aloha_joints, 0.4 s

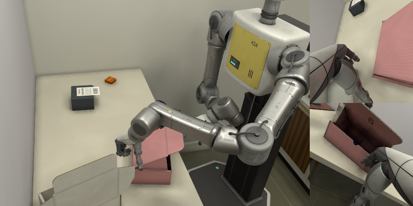R joints 4 0 -72 110 -48 -106 75, 378 40 47, 20 -7 -98, 93 -30 21, 104, tips 9 -10 133, 25 111 135, 6 113 135, -11 113 131. L joints 63 41 -62 91 78 -65 -17, 691 112 136, 0 20 -98, -29 94 19, 74, tips 9 10 133, 16 -113 134, 7 -47 80, -11 -44 71. Torso joints 777. Base. Camera 1072 908 1037, -41 -70 -58, -89 46 7
[1.094, 0.721, -1.076, 1.584, 1.354, -1.132, -0.293, 0.72, 0.009, 0.010, 0.133, 0.016, -0.113, 0.134, 0.007, -0.047, 0.080, -0.011, -0.044, 0.071, 0.078, -0.003, -1.256, 1.924, -0.831, -1.851, 1.304, 1.00, 0.009, -0.010, 0.133, 0.025, 0.111, 0.135, 0.006, 0.113, 0.135, -0.011, 0.113, 0.131, 0.777, 0.000, 0.000, 0.000]

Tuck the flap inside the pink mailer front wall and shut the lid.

[1.094, 0.721, -1.076, 1.583, 1.354, -1.132, -0.293, 0.71, 0.009, 0.010, 0.133, 0.017, -0.113, 0.134, 0.007, -0.047, 0.080, -0.011, -0.044, 0.071, 0.102, 0.041, -1.213, 1.953, -0.784, -1.800, 1.269, 1.00, 0.009, -0.010, 0.133, 0.024, 0.113, 0.135, 0.007, 0.113, 0.135, -0.011, 0.113, 0.131, 0.777, 0.000, 0.000, 0.000]
